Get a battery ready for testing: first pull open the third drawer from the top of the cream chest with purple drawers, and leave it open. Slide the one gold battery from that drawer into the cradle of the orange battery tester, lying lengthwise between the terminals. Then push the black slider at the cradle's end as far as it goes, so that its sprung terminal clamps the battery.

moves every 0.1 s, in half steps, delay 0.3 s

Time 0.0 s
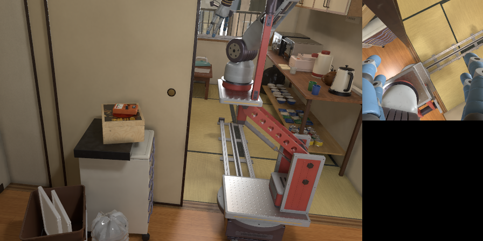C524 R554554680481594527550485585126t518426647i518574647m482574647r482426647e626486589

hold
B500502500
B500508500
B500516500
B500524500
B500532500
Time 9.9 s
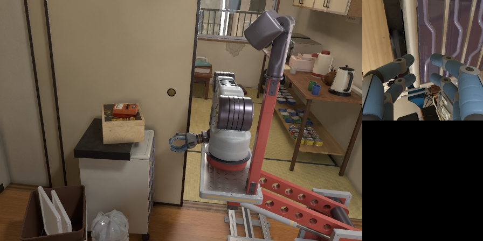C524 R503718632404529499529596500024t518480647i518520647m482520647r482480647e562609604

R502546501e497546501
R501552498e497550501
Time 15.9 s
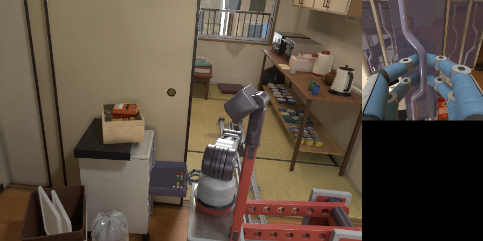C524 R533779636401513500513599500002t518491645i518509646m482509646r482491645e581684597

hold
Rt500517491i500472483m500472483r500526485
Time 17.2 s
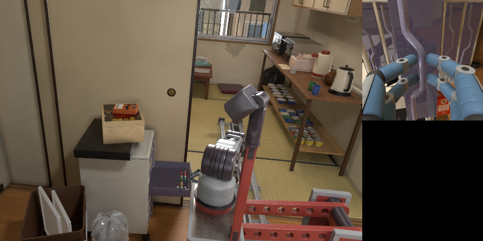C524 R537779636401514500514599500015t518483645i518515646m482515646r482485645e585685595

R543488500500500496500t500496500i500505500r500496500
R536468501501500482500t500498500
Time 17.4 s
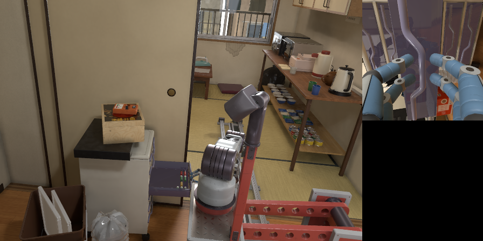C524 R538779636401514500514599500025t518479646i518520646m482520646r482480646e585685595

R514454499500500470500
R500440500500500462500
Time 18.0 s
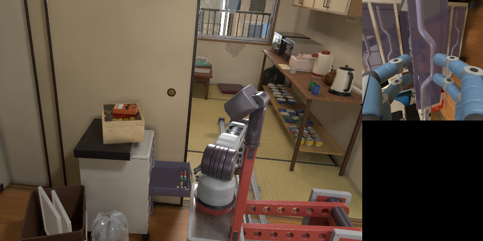C524 R544770636406535501535594500034t518475646i518525646m482525646r482475646e589665597

R484462500489492462500
R481472501482492465500
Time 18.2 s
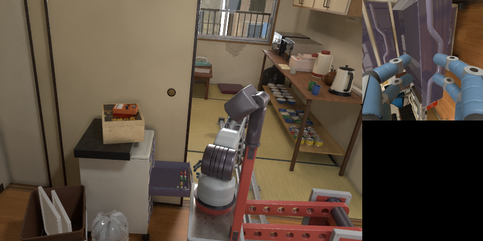C524 R544764636412548500548588500034t518475646i518525646m482525646r482475646e587650598

R479480500480490466500
R478484499479490464500
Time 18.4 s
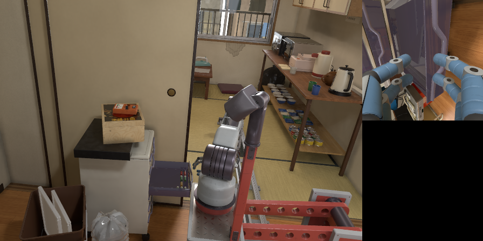C524 R543760636420560497560580498034t518475646i518525646m482525646r482475646e582638598

R475486500482492463500
R473486499487494461500
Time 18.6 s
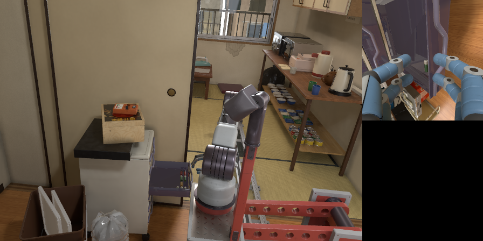C524 R541757636428568491569572495034t518475646i518525646m482525646r482475646e577631598

R471488498491494461500
R470490497497494460500
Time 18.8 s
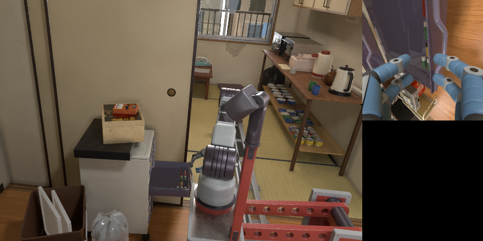C524 R539756635438576483578562493034t518475646i518525646m482525646r482475646e571627598

R470492497500496459500
R470492497506498460500
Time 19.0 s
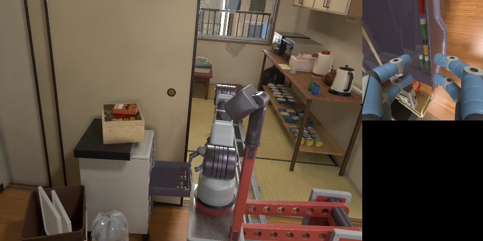C524 R537755635449583479586551492034t518475646i518525646m482525646r482475646e565623598

R469496495512498461500
R467498494519498465500
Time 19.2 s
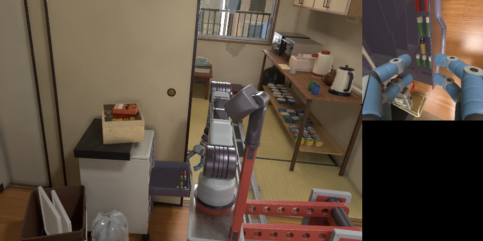C524 R534754635461589477592538494034t518475646i518525646m482525646r482475646e558619597

R465500493524498468500
R467502494526498473500
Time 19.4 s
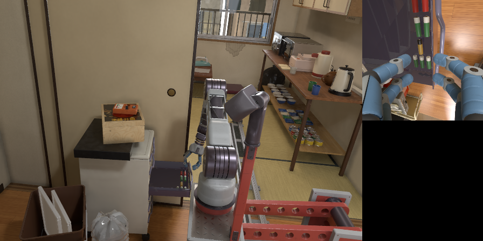C524 R531754635474594479597525495034t518475646i518525646m482525646r482475646e551615595

R472504494527498480500
R478506495522498489500
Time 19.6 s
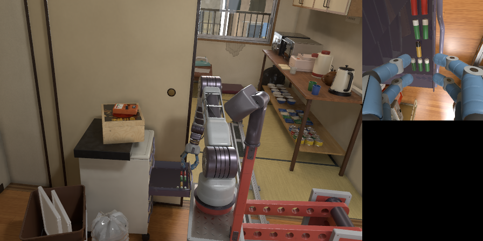C524 R528754634486598486599514497034t518475646i518525646m482525646r482475646e544611593

R484502496517498493500
R492502498
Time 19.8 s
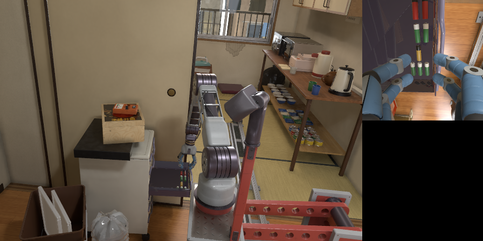C524 R525754634495600495600505499034t518475646i518525646m482525646r482475646e537608591

hold
hold
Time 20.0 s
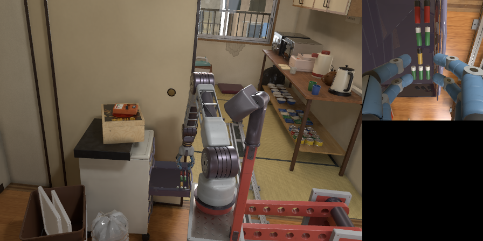C524 R523754634498600503600502500034t518475646i518525646m482525646r482475646e533606589

hold
R495520493498500492500t500503500i500498500m500497500r500502500
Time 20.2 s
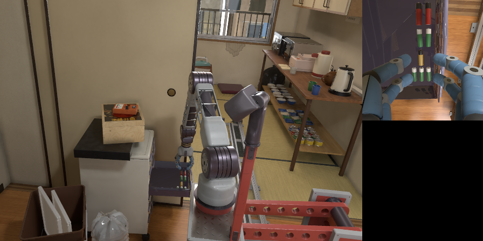C524 R523754633499600505600501500034t518475646i518525646m482525646r482475646e532606589

R489540487495500484500t500504500i500496500m500496500r500504500
R482566483494498474500t500504500m500496500
R481580485495498472500t500501500i500498500r500502500
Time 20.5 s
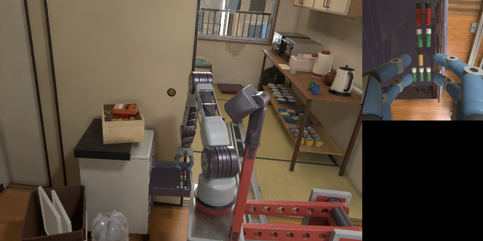C524 R523755633499600505600501500034t518475646i518525646m482525646r482475646e532606589

R486590488495500479500t500505499i500493498m500493498r500507498
R494584494499500490500t500501500i500499500m500499500r500501500
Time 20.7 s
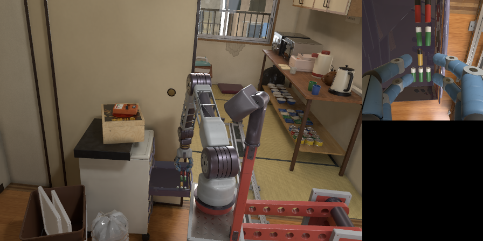C524 R522758632504600503600496500030t518477646i518523646m482523646r482477646e529609590

R498564499499500502500t500503499i500497499m500496499r500503499
R496542498501500512500t500499501i500502501m500503501r500498501
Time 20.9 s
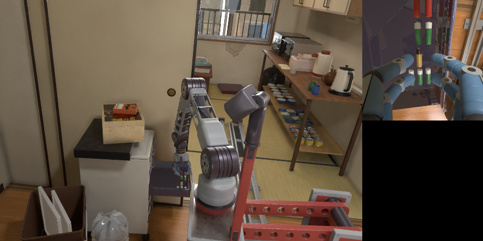C524 R520766630514599501599486502026t518479646i518521646m482521646r482479646e523617592

R497522501501500514500m500502501
R496514500500500513500r500498501
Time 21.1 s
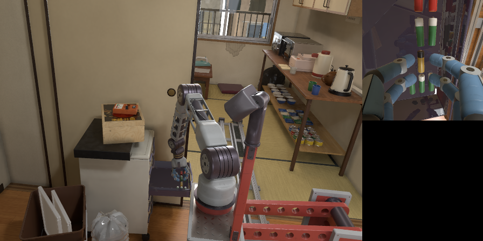C524 R519775629518598500598482501021t518481646i518518645m482517645r482482645e520625594

R496508500499500511500t500499500
R496506500500500509500
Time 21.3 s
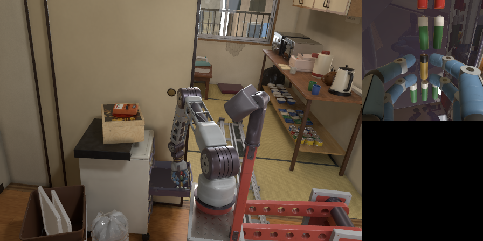C524 R519780629515599500599485501021t518482646i518518645m482517646r482482645e520629596

R498506499500500509500
R497506501501500510500t500502500i500499500m500498500r500501500
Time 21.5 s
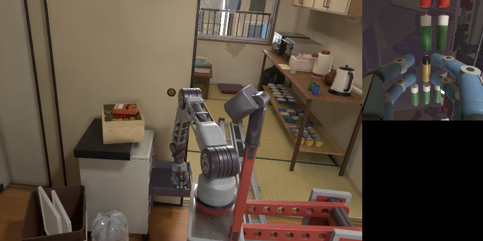C524 R518782629511599500599489501023t518481647i518520646m482519646r482480646e522629596

R498506499500500509500t500504500i500496500m500495500r500504500
R497506501500500509500
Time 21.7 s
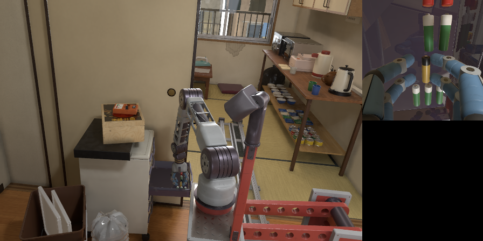C524 R518782629508600500600492501024t518480647i518520646m482520647r482480646e523630597

R498506499t500504501i500496501m500495500r500503501
Rt500504500i500496500m500495500r500504500
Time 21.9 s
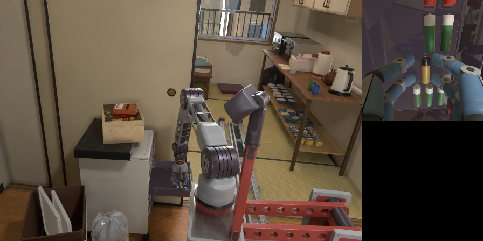C524 R518782629504600500600496501023t518481646i518520646m482519647r482481646e524630597

Rt500505500i500496500r500504500
Rt500505500i500495500m500495500r500505500
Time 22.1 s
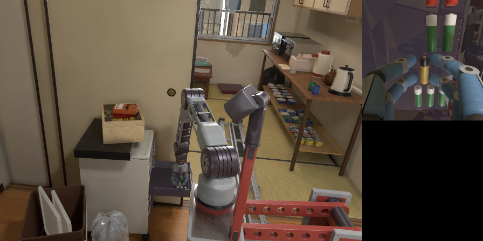C524 R517783629501600500600499501017t518484646i518517646m482516646r482483646e525630597

R500502500t500501500i500499500m500499500r500501500
R498486499t500503498i500494498m500494498r500505498
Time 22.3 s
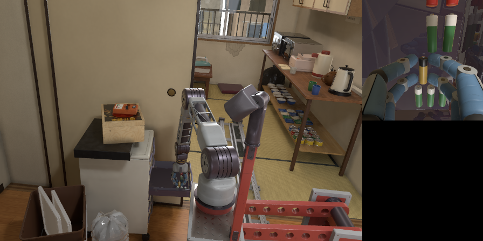C524 R517783629500600500600500501014t518486647i518516647m482514647r482485646e525630597

R496466498t500506496i500489495m500489495r500510495
R496442498504500502500t500508496i500488495m500488495r500511495
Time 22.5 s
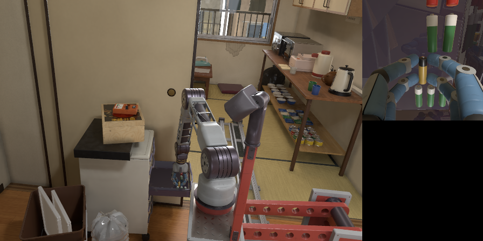C524 R517783629500600500600500501011t518488647i518514647m482513647r482486647e525630597

R495430497508500502500t500507497
R494424499510500503500i500490496
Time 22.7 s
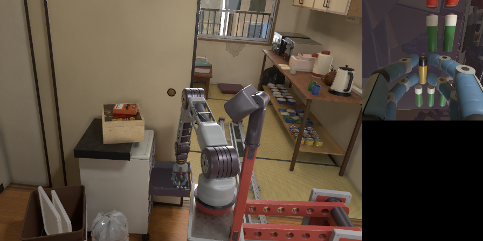C524 R517782629500600500600500501010t518488647i518514647m482513647r482486647e525629597

R492428498508500502500
R496442498506500501500
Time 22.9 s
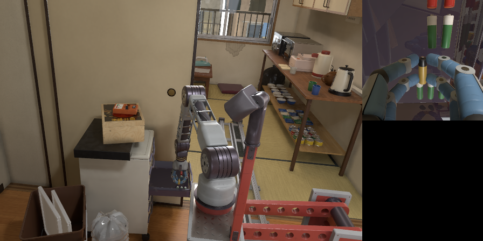C524 R517776629500600501600500501009t518488646i518513646m482512646r482487646e525624596

R496460498504500502500
R498480499504500502500
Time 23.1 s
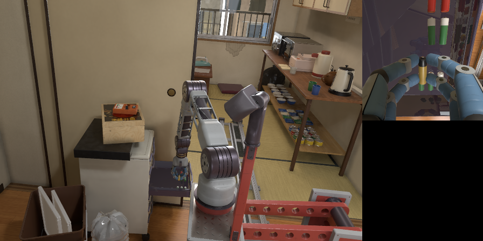C524 R516769629499600505600501501009t518488646i518513646m482512646r482487646e526616593

hold
R500500500
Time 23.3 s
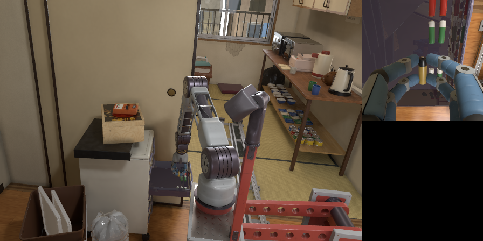C524 R515762629498600507600502501009t518488646i518513646m482512646r482487646e526611590

hold
R500496500
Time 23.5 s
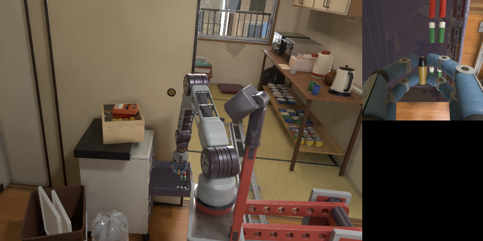C524 R515760629497600508600502501009t518488646i518513646m482512646r482487646e526608589

R496476500
R488452501502500501500
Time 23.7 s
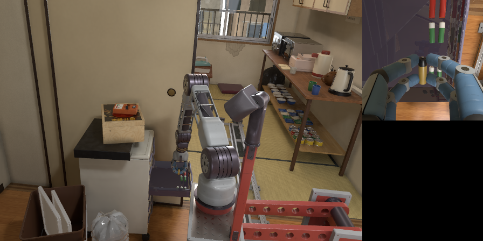C524 R515760629497600509600502501009t518488646i518513646m482512646r482487646e526608589

R480424498505500503500
R477408497507500504500
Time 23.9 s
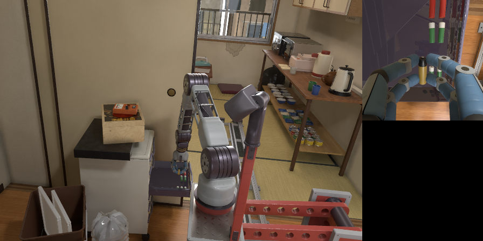C524 R515759629498600509600502501009t518488646i518513646m482512646r482487646e526608589

R474394497507500504500
R474390497507500504500
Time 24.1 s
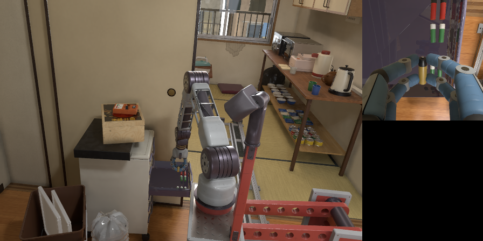C524 R514753629497599510600503501009t518488646i518513646m482512646r482487646e526604587

R472388496507500504500
R474390497507500504500
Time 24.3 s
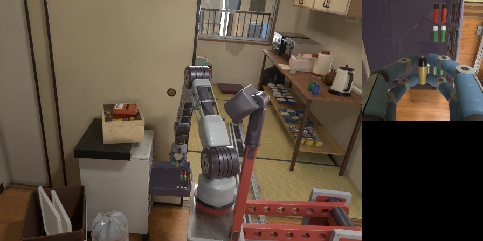C524 R511743629496599513600504501009t518488646i518513646m482512646r482487646e526597582

R474390497507500504500
R474390497507500504500
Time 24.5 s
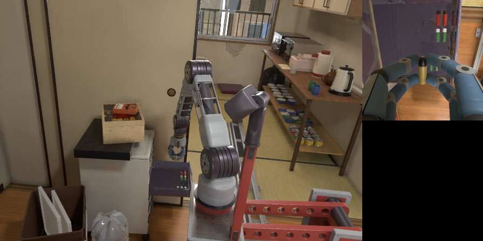C524 R508731629494599515600506502009t518488646i518513646m482512646r482487646e527589575

R471388498507500504500
R471390498507498504500
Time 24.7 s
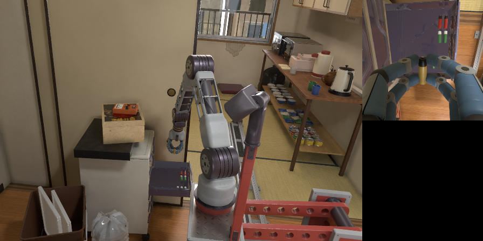C524 R506720629493598518600507502009t518488646i518513646m482512646r482487646e527581568

R471390498507498504500
R474390497507500504500
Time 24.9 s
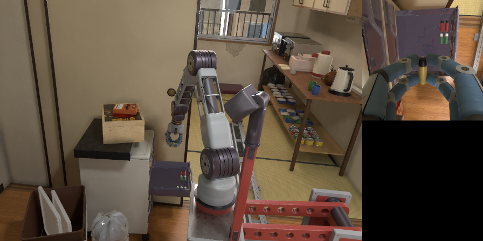C524 R503709629492598520600508502009t518488646i518513646m482512646r482487646e529575560

R471390498507500504500
R464392499504500505500
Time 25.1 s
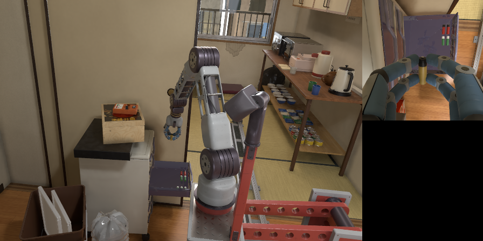C524 R500697628490597523600509503009t518488646i518513646m482512646r482487646e530570553

R451398498504500505500
R441404500503500504500
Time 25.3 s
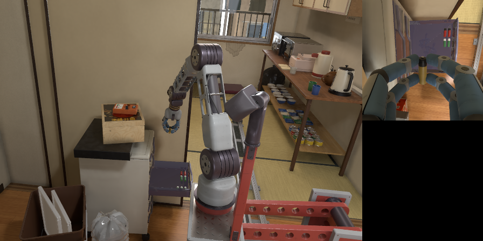C524 R497686628489596526599511503009t518488646i518513646m482512646r482487646e532565546

R426416499501500503500
R416424500500500504500
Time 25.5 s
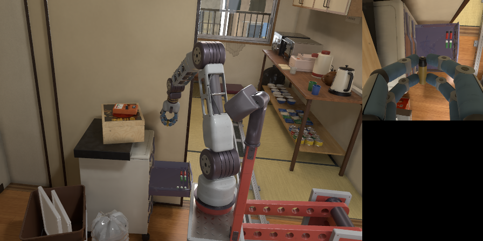C524 R493675628487595527599512503009t518488646i518513646m482512646r482487646e533562540

R407438500498498504500
R400448500495498504500
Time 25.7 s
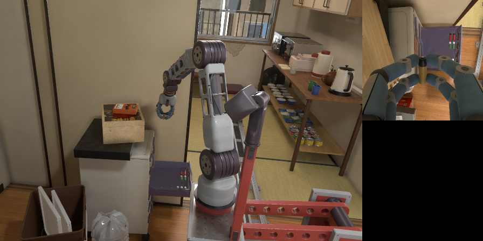C524 R486665628486595528599513503009t518488646i518513646m482512646r482487646e533561535

R394460502494500503500
R394462502495500504500
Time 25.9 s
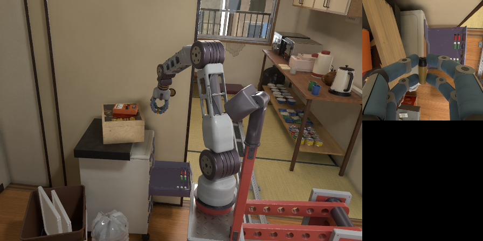C524 R477658628485595528599515503009t518488646i518513646m482512646r482487646e531560534

R400468500496498503500
R411470500496498503500
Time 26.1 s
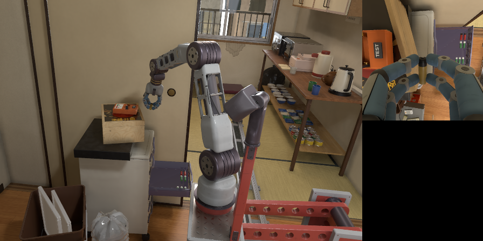C524 R467653628484595526599516504009t518488646i518513646m482512646r482487646e528562535

R433478502496500503500
R456484501
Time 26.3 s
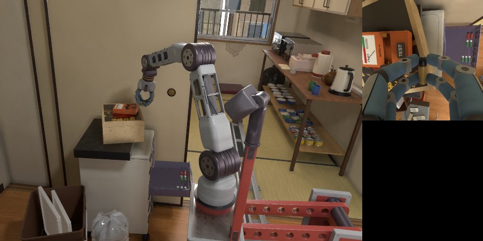C524 R456649628483595524599517504009t518488646i518513646m482512646r482487646e523564538

R477492501499500502500
R493498501
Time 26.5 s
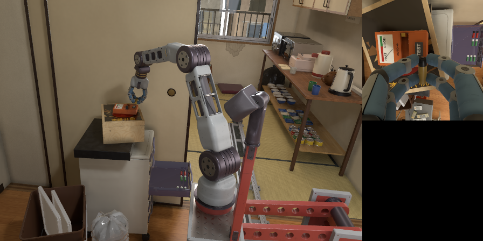C524 R447647628482596523598517504009t518488646i518513646m482512646r482487646e518566540

hold
hold
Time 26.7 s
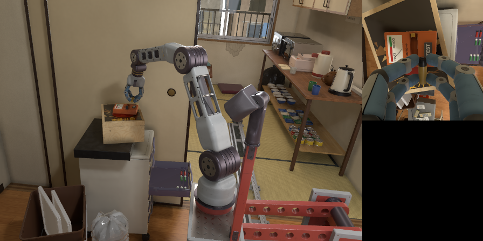C524 R443645628482596523598518503009t518488646i518513646m482512646r482487646e515568541

R493506510493500496500
R483512518487500491500
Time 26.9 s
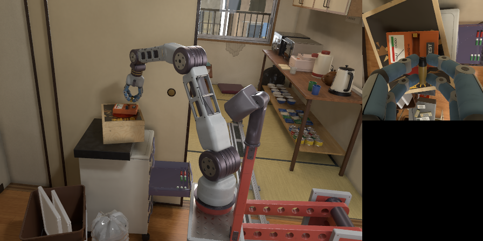C524 R443645628482596522598518504009t518488646i518513646m482512646r482487646e515568542

R472522530479500484500
R468524535475500480500
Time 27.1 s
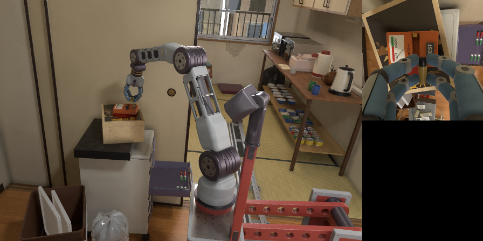C524 R443645628482596522598518504009t518488646i518513646m482512646r482487646e515568542

R468532537475502480500
R474530531479502484500
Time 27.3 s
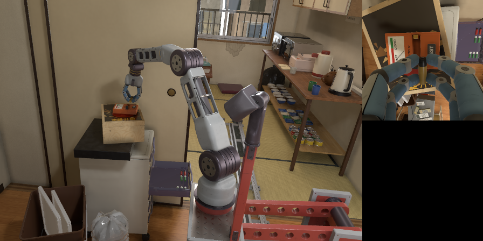C524 R441647630486598517599514503009t518488646i518513646m482512646r482487646e512572545

R486532517487500491500
R494534506
